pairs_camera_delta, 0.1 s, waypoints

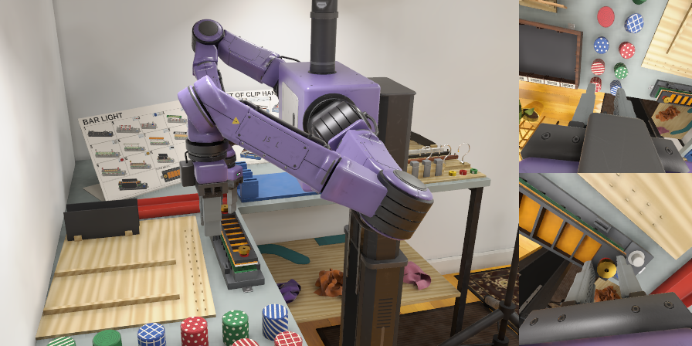R -97 94 1498, 1 94 35, -86 -17 49, 35. L -84 87 917, 1 93 36, -24 -35 91, 32. Base. Camera 1540, -1 -93 -36

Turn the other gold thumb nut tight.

R: rotation rx=+0.0 ry=+5.4 rz=+2.1 | L: position x=-1 y=+0 z=+0 rotation rx=-0.1 ry=+0.2 rz=-0.3 | base forward=+0 left=+0 turn_left=+0.1
